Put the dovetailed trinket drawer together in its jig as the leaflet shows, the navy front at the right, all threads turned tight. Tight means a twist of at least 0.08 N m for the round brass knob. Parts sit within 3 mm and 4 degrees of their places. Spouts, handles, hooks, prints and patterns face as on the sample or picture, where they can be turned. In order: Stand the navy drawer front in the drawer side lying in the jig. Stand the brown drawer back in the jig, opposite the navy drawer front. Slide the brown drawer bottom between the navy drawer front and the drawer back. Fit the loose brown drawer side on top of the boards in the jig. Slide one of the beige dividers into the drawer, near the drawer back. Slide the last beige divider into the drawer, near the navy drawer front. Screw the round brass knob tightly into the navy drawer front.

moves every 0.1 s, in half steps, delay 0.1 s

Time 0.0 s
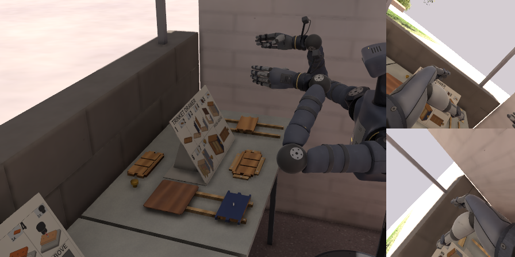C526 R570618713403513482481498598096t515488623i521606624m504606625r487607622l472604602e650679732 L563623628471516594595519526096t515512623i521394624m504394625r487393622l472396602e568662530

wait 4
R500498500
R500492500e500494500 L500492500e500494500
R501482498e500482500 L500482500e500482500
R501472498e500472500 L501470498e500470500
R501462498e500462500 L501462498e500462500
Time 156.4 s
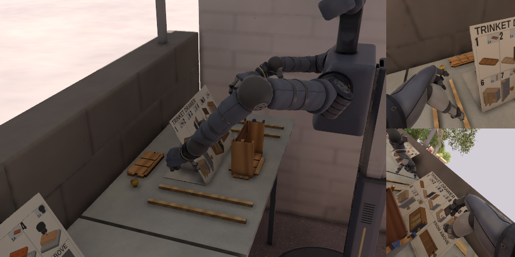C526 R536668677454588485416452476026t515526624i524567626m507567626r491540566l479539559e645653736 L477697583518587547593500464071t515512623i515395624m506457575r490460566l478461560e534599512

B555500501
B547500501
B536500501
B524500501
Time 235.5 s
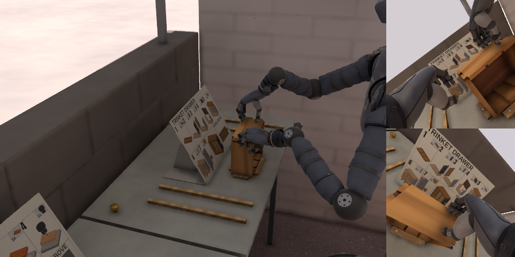C526 R550683648501600499407501535044t515517625i521576625m504576626r487577622l472578609e627667689 L542689598460585535569553451026t515474624i524432625m506433626r490460566l479460559e604681495

hold
R498500493t500493500i500508500m500508500r500507500l500508500
R498498486t500484500i500516500m500516500r500516500l500515498
R499498482499500502500t500477500i500523500m500523500r500521500l500520495e494496495
R496498482t500476499i500523499m500523500r500520500l500518493
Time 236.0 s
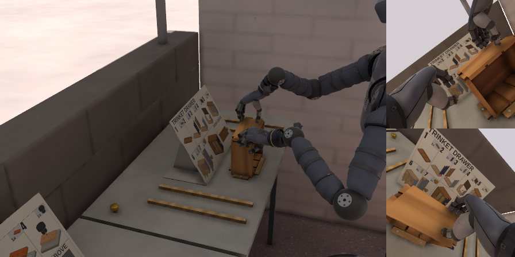C526 R550682646501600499407501536065t515507625i521587626m504587626r487588622l472589608e626667688 L542689598460585535569553451026t515474624i524432625m506433626r490460566l479460559e604681495

R498498483499498502500
R498498483497498500500r500509500
R498498483497498500500
R498498483499498502500
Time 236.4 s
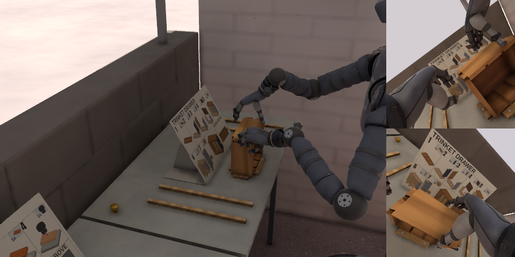C526 R549682642500600498406501535096t515488623i521606624m504606626r487604622l472604602e625667686 L542689598460585535569553451026t515474624i524432625m506433626r490460566l479460559e604681495

R496498482
R496498482499500502500
R498498483499498502500
R498500483499498502500
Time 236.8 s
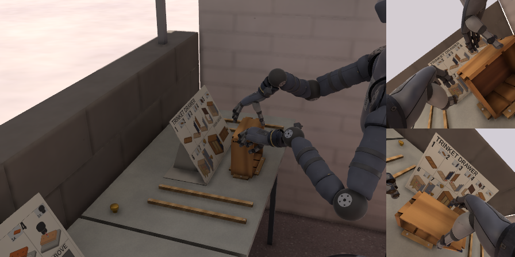C526 R548681638499600497406500534096t515488623i521606624m504606626r487607622l472604602e623667684 L542689598460585535569553451026t515474624i524432625m506433626r490460566l479460559e604681495

R498498483
R496498485499498502500
R497498490
R499500494499500502500
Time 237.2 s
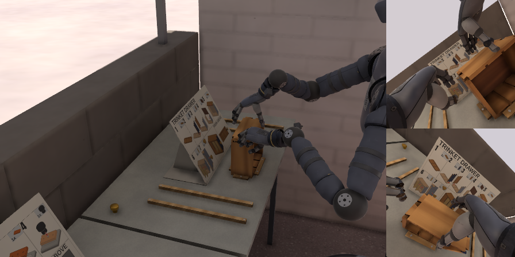C526 R547681634498600496405500532096t515488623i521606624m504606626r487607622l472604602e622667682 L542689598460585535569553451026t515474624i524432625m506433626r490460566l479460559e604681495

R500500497
hold
hold
R500512500
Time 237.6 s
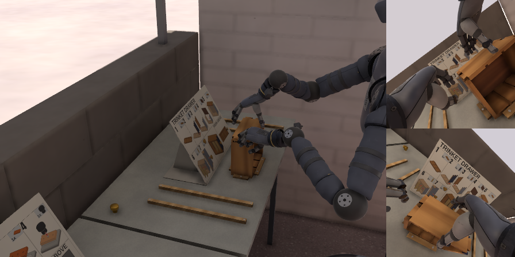C526 R547681634498600496405499532096t515488623i521606624m504606626r487607622l472604602e622667681 L542689598460585535569553451026t515474624i524432625m506433626r490460566l479460559e604681495

R500526500
R502532501
R502526501
R500516500
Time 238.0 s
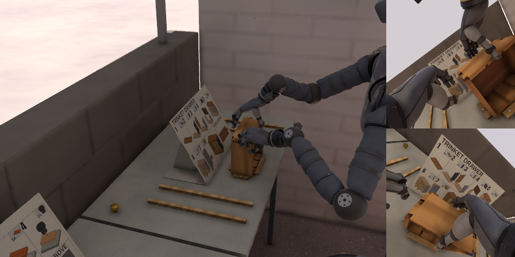C526 R547686634498600496405499532096t515488623i521606624m504606626r487607622l472604602e623669681 L542689598460585535569553451026t515474624i524432625m506433626r490460566l479460559e604681495

hold
hold
hold
Rt500504501i500491501m500495499r500495500l500497502
hold
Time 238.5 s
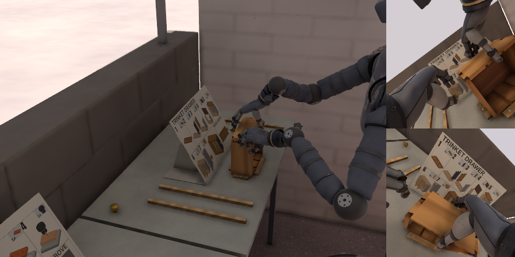C526 R547688634498600496405499533096t515488623i521606624m504606626r487607622l472604602e624670681 L542689598460585535569553451026t515474624i524432625m506433626r490460566l479460559e604681495

Rt500506501i500492501m500496500
Rt500507500i500494500m500494500r500496499l500497502
Rt500506500i500499500m500494500l500496502
Rt500500501r500496500
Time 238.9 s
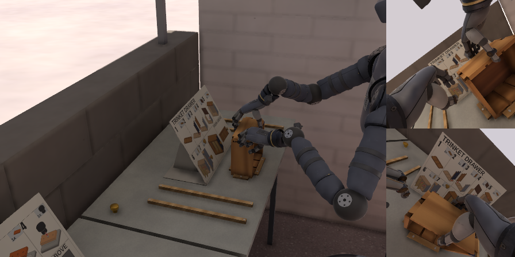C526 R547688634498600496405499533089t515494624i521597625m504599625r487600622l472600605e624670681 L542689598460585535569553451026t515474624i524432625m506433626r490460566l479460559e604681495

Rm500495501r500494500
Rt500517501i500490501m500497500r500491500l500494503
Rt501533500i500484501m500494500r500493500
Rt502543498i500479501m500491500
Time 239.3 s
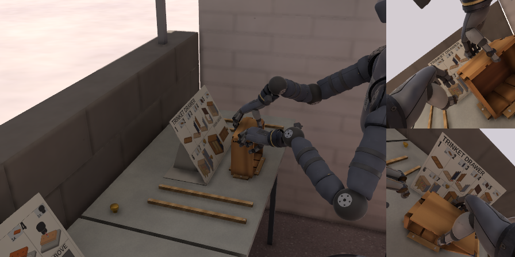C526 R547688634498600496405499532086t515495624i521596625m504596625r487595621l472595607e624670681 L542689598460585535569553451026t515474624i524432625m506433626r490460566l479460559e604681495

Ri500479501m500490500r501494501
Rt501539498i499478501
hold
hold
Ri500484501
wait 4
Ri500486502
hold
hold
hold
R500496503
R502492504
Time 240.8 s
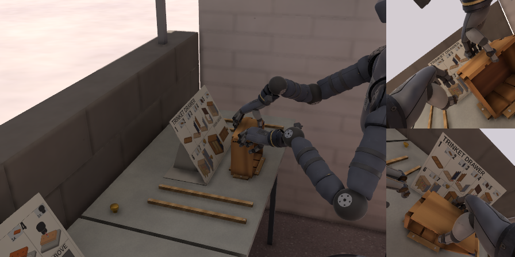C526 R547688634498600496405499532084t516498624i521597625m504597625r488596622l473592608e624670681 L542689598460585535569553451026t515474624i524432625m506433626r490460566l479460559e604681495

R502492504
R502496504
hold
hold
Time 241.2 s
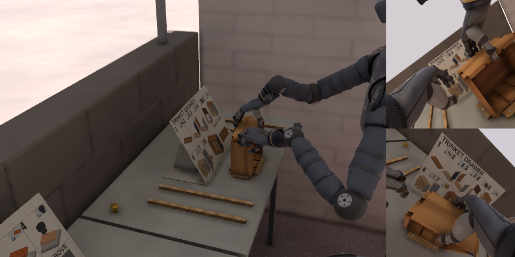C526 R547687634498600496405499532084t516498625i521597625m504597625r488596622l473592608e624670682 L541689598460585535569553451026t515474624i524432625m506433626r490460566l479460559e604681495

hold
R500500500t500519501i500493501m500494500r500496500
Rt501500500i500499500m500499500r500500501
R500500500t500499500i500502500m500502500r500502500l500501499
Rt500498500i500503500m500503500r500503500l500503499
R500492500t500498500i500504500m500504500r500504500
R500482500t500495499i500505499m500506500r500506500l500508496
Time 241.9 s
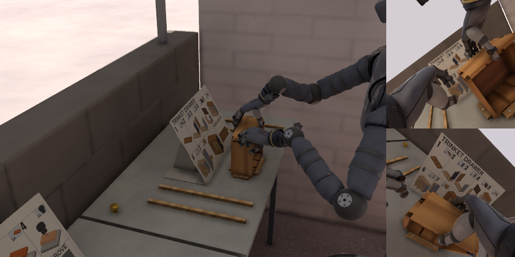C526 R547687634498600496405499532090t516495624i521600625m504599625r488598622l473593608e624670682 L542689598460585535569553451026t515474624i524432625m506433626r490460566l479460559e604681495

R500470500t500495499i500503500m500504500r500505500l500509495
R500464500l499507496
R500474500t499498500
hold
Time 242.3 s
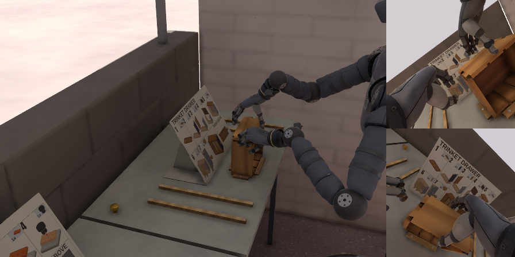C526 R547680635497600496405499533096t516490623i521604625m504604625r487604622l473600605e622667682 L542689598460585535569553451026t515474624i524432625m506433626r490460566l479460559e604681495

hold
hold
R503502510501500498500t500503501i500494501m500496500r500496500l500495502
R504502518t500511501i500486501m500488500r500489500l500488505e505494516
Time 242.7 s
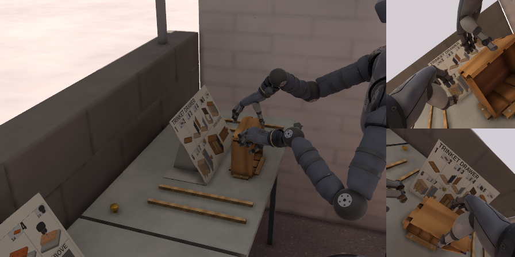C526 R547680634498600496405499533096t515489623i521604625m504604625r487605622l473600605e622667682 L542689598460585535569553451026t515474624i524432625m506433626r490460566l479460559e604681495

R506502522501502498500t500512501i500487500r500489500l500488504
R506502525t500511500i500490500m500488500r500489500l499487501
R505502524501502498500t500509500i500490500m500488500r500489500l499491500
R505502524t500511500i500488500m500488500r500489500
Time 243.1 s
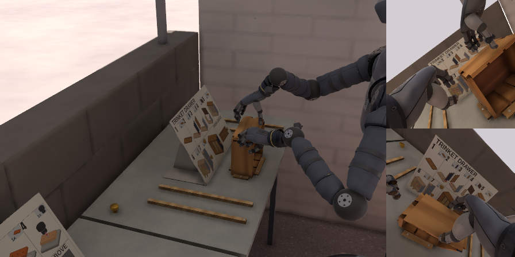C526 R548680640499600497406500533072t515502625i521589626m504590625r488591622l473582611e624666686 L542689598460585535569553451026t515474624i524432625m506433626r490460566l479460559e604681495

R506502522501502498500t500511500i500490500m500488500r500489500
R506502522501502498500t500510500i500496500m500495500r500495500
R505502524501502498500t500499500i500499500m500499500r500495500
R505502524501502498500t501507499i500493499m500497499
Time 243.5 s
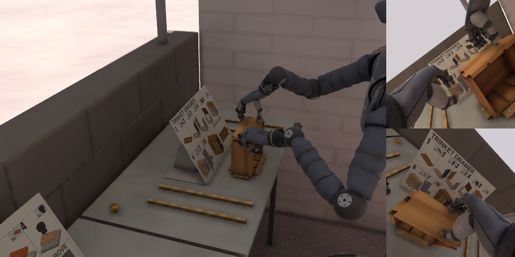C526 R549681644500600498406501535049t515513625i521578626m504578626r488580622l472579610e626666688 L542689598460585536569553451026t515474624i524432625m506433626r490460566l479460559e604681495

R506504522502502497500t500502500i500498500m500498500
R504504521t500509499i500495499m500497499
R504502515t500501500i500502500m500500501
R502500507i500502500
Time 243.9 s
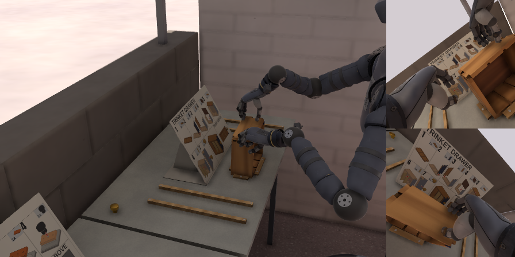C526 R551682649502600499407502536042t515518624i521574625m504576625r488577622l472579610e628666690 L542689598460585535569553451026t515474624i524432625m506433626r490460566l479460559e604681495

Rm500501500
hold
hold
R502506501
R502516501
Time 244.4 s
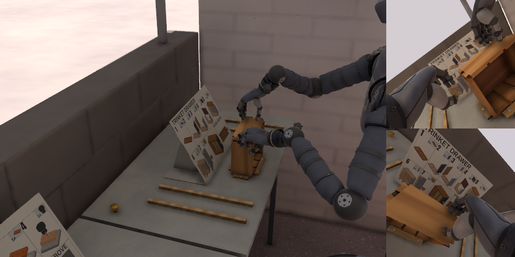C526 R551682650502600499407502536043t515518624i521576625m504577625r488577622l472579610e628666691 L542689598460585535569553451026t515474624i524432625m506433626r490460566l479460559e604681495

R500526500
R500536500m500500501
R502548501
R502556501
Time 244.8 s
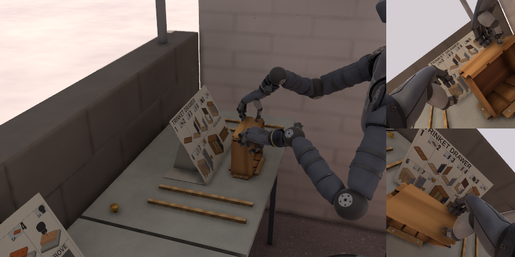C526 R551683650499600499407500536043t515518624i521575625m504576624r488577622l472579610e630668691 L542689598460584536569554451026t515474624i524432625m506433626r490460566l479460559e604681495

R500560503t500500501
R500556503i500501501m501500502
R500542503t500504500i500499500m501500501
R500524503502502494500t501511499i500495499m500498500
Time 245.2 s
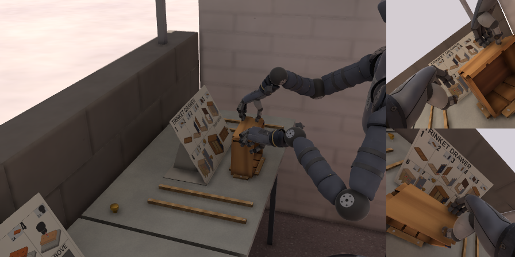C526 R551683650499600499407500536043t515518624i521575625m504576624r488577622l472579610e629668691 L543689598460584536569554451026t515474624i524432625m506433626r490460566l479460559e604681495

R500510503t501516498i500493499m500497500
R502498501t501512498i500495499
R504496501t500502500i500498500m500500501
Rt499487502i500506501m500503501
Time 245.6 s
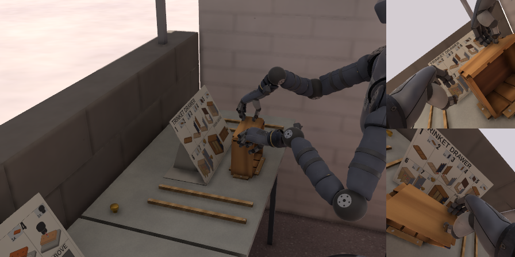C526 R550683650501600500407502537027t516530622i521570624m504573624r488577622l472579610e628667690 L541689598460585535569553451026t515474624i524432625m506433626r490460566l479460559e604681495

hold
hold
hold
hold
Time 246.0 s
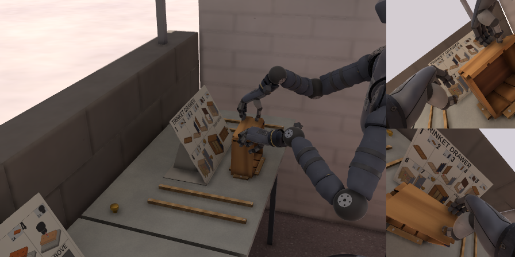C526 R551683650502600499407502537043t515518624i521576625m504576625r488577622l472579610e629667690 L542689598460585535569553451026t515474624i524432625m506433626r490460566l479460559e604681495

hold
R499498492499498502500t500496500i500503500m500504500r500503500l500503500e496494502
R498498483t500488500i500512500m500512500r500511500l500511499
R496498482t500480500i500520500m500520500r500519500l500517497
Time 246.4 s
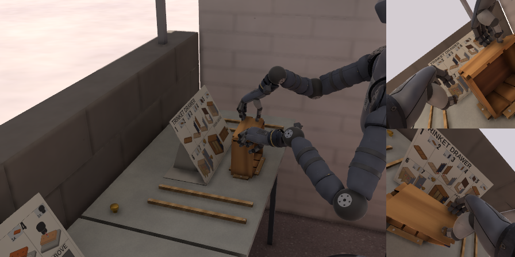C526 R551683650501600499407502536045t515517624i521577625m504577625r488578622l472580610e628667691 L542689598460585535569553451026t515474624i524432625m506433626r490460566l479460559e604681495

R494498481499498502500t500475499i500523500m500524500r500521500l500520494 L500500500
R494498481t500481498m500519500r500519499l500514494
R496498482499498502500i500510498l500508496
R499498482
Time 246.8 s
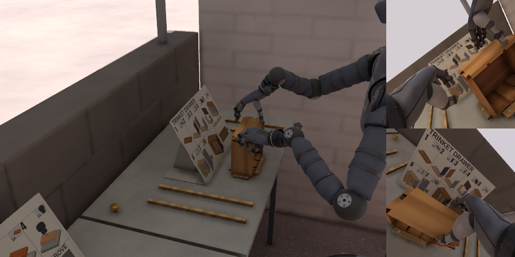C526 R550682645500600498406501535096t515491624i521602625m504602626r487601622l472600605e626667688 L542689598460585535569553451026t515474624i524432625m506433626r490460566l479460559e604681495

R497498480497498500500i500503499r500502500
R496498482
R496498482499498502500
R496498482
